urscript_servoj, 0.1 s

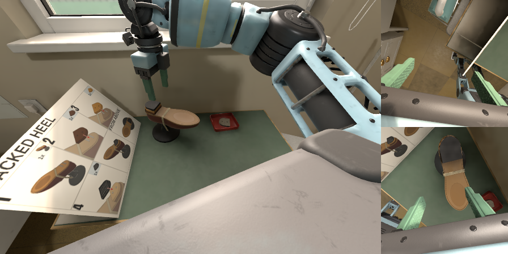R joints 121 16 -89 76 -75 99 12, 512 -65 1182, 1 0 -100, 75 -66 0, 76. L joints 6 120 32 115 -54 95 -143, 334 370 1243, 0 0 -100, 0 -100 0, 110. Torso joints 491. Base. Head -21 48. Camera 122 -28 1413, 63 -24 -74, -36 -93 0
servoj([2.1166, 0.2811, -1.5523, 1.3215, -1.3152, 1.7330, 0.2158]) # right
rq_move(79) # right
servoj([0.1004, 2.0858, 0.5507, 2.0048, -0.9454, 1.6658, -2.4952]) # left
rq_move(0) # left
set_torso([0.491])
set_base([0.000, 0.000, 0.0000])
set_head([-0.3672, 0.8357])

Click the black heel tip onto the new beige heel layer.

halt
